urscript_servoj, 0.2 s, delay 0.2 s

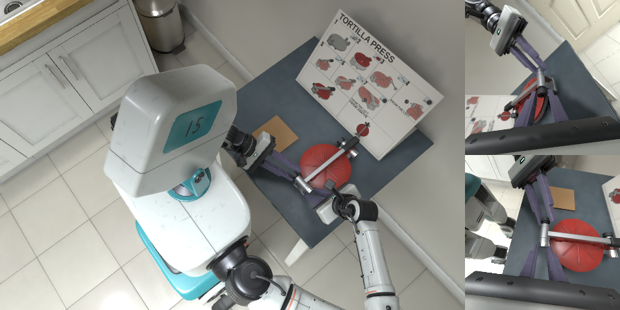R joints 75 64 -90 118 -81 56 -43, 383 -141 59, 0 53 -85, 100 1 1, 22. L joints 7 30 -45 129 -151 48 128, 383 -47 58, 46 -75 -47, -73 -2 -68, 30. Torso joints 394. Base. Camera 17 -288 1241, 19 32 -93, 80 -60 -4
servoj([1.3152, 1.1123, -1.5782, 2.0667, -1.4176, 0.9774, -0.7495]) # right
rq_move(211) # right
servoj([0.1261, 0.5203, -0.7860, 2.2482, -2.6325, 0.8381, 2.2297]) # left
rq_move(196) # left
set_torso([0.394])
set_base([0.000, 0.000, 0.0000])

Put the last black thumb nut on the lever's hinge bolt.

servoj([1.3150, 1.1103, -1.5780, 2.0657, -1.4171, 0.9760, -0.7498]) # right
rq_move(255) # right
servoj([0.1209, 0.5190, -0.7836, 2.2637, -2.6390, 0.8509, 2.2346]) # left
rq_move(197) # left
